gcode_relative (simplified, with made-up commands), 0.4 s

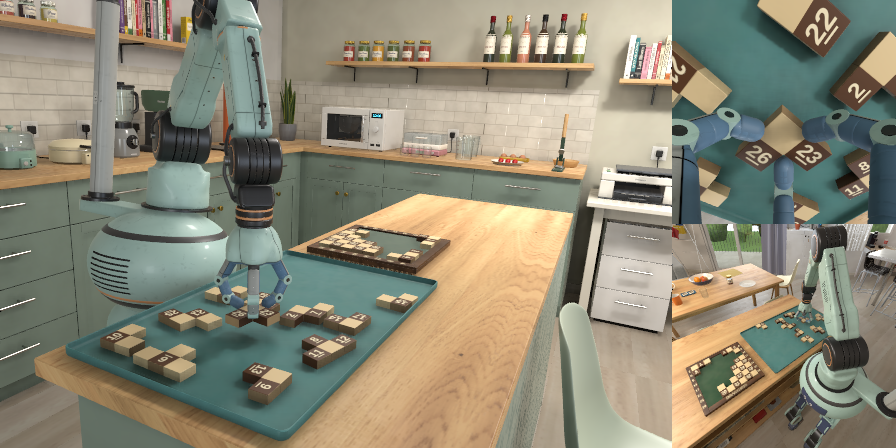R -293 -413 894, -1 0 -100, 11 -99 0, 36, tips 0 -27 133, 22 12 132, -23 13 133. Base. Camera -940 -890 1245, 87 44 -24, 46 -89 5

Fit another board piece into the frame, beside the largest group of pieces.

G91 G1 X106.9 Y10.9 Z10.3 A-0.1 B-0.4 C-14.2 S21.2
